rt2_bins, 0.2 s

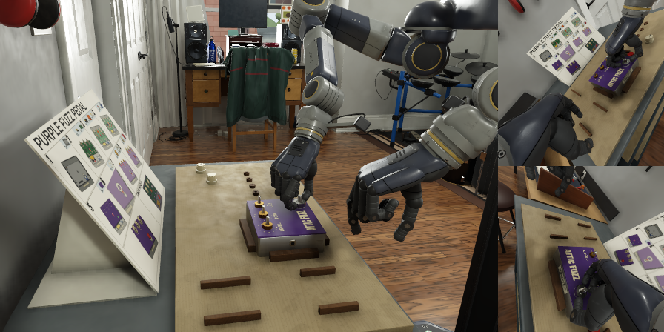R 441 -11 57, -2 -2 -100, 73 69 -3, 15, tips 17 26 106, 17 68 108, 7 43 74, -10 40 66, -22 39 60. L 397 226 131, 2 -1 -100, -91 42 -2, 28, tips 15 -17 124, 15 -76 125, 6 -43 74, -10 -40 66, -21 -39 59. Base. Camera 669 680 405, -17 -93 -34, -99 17 1

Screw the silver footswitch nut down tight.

0 128 128 129 128 128 122 231 128 132 128 128 124 128 128 128 128 128 128 128 128 128 128 128 128 128 128 128 128 182 128 128 128 128 128 128 128 128 128 128 128 128 128 128 128 128 128 128
